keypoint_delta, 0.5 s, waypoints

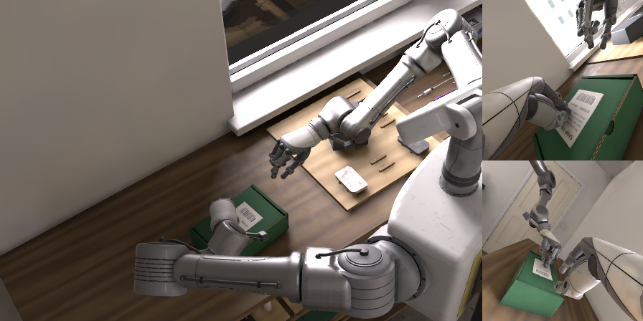R -17 1456 1210, -51 81 -30, -71 -59 -38, 9, tips 16 33 135, 17 69 135, 7 47 80, -11 44 71. L -162 1519 1101, -7 95 31, 19 31 -93, 0, tips 19 -52 131, 27 -59 136, 6 -51 133, -11 -47 60. Base. Camera 2383, -6 75 66, 100 8 0

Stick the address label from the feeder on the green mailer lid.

R517473504545525536529533536t500500500i500500500m500500499r500500499 L499506499502501499502502499t499495498i498511496m501502499r500500501 B500500500
